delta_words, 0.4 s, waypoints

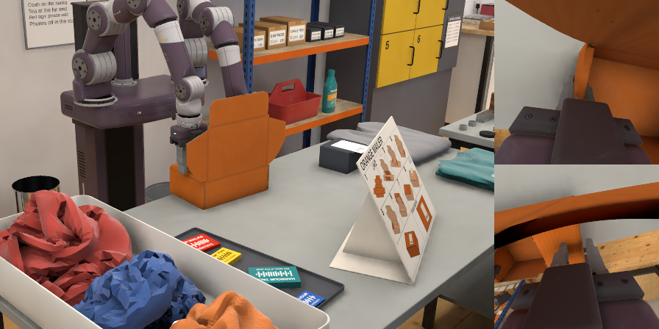R -144 629 1684, 0 100 0, -75 0 -66, 36. L 43 709 1818, 24 93 -27, -75 0 -66, 14. Base. Camera 731, 1 34 94, 100 -3 0

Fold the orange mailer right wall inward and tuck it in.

R right 10 down 30 near 10 tipnear 7 tipright 6 open 1 L down 8 tipnear 1 tipright 1 close 2 B499500500
